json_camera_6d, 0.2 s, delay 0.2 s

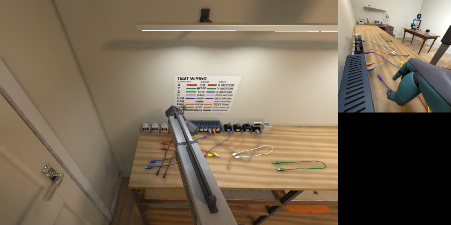R 177 129 1048, 36 45 82, 69 46 -56, 11, tips 15 26 122, 15 69 123, 6 36 87, -8 32 78, -18 32 70. Base. Camera 1704, 0 -77 -64
{"arm": {"position": [0.177, 0.129, 1.048], "rotation": [0.631, -0.763, 0.141, 0.685, 0.463, -0.562], "gripper": 0.011, "thumb": [0.015, 0.026, 0.122], "index": [0.015, 0.069, 0.123], "middle": [0.006, 0.036, 0.087], "ring": [-0.008, 0.032, 0.078], "little": [-0.018, 0.032, 0.070]}, "base": [0.000, 0.000, 0.000]}

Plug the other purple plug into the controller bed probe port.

{"arm": {"position": [0.196, 0.128, 1.048], "rotation": [0.666, -0.738, 0.109, 0.640, 0.490, -0.592], "gripper": 0.011, "thumb": [0.015, 0.027, 0.122], "index": [0.015, 0.069, 0.123], "middle": [0.006, 0.036, 0.087], "ring": [-0.008, 0.031, 0.077], "little": [-0.018, 0.032, 0.071]}, "base": [0.000, 0.000, 0.000]}
